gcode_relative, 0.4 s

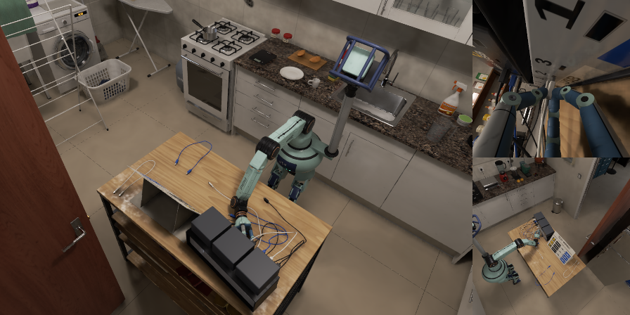R 743 182 54, 67 74 -2, -18 13 -98, 4, tips 0 -14 146, 9 4 146, -1 6 142. Base. Camera 1499 601 1574, -57 -40 -72, -62 78 6

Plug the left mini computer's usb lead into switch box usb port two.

G91 G1 X4.4 Y0.0 Z0.1 A0.0 B0.0 C0.0 S2.9
M100 (thumb) 0.0 1.4 -0.5
M100 (index) -1.5 -0.9 -1.0
M100 (middle) 1.3 -0.4 -1.0
M100 (base) -0.3 0.0 0.0
